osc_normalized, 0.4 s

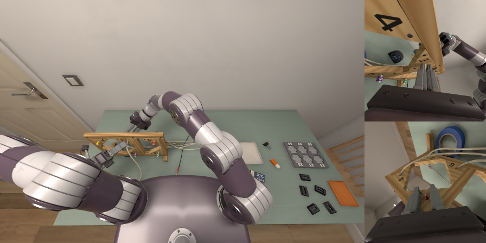R 369 281 228, -45 69 -57, 1 -63 -77, 26. L 303 292 234, 73 -67 -13, -25 -44 87, 4. Base. Head 0 54. Camera 15 3 828, 59 0 -81, 0 -100 0

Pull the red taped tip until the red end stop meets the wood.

[0.002, 0.001, -0.001, -0.012, -0.004, -0.009, 1.00, 0.000, 0.000, 0.000, 0.000, 0.000, 0.000, 1.00, 0.000, 0.000, 0.000, 0.000, 0.000]
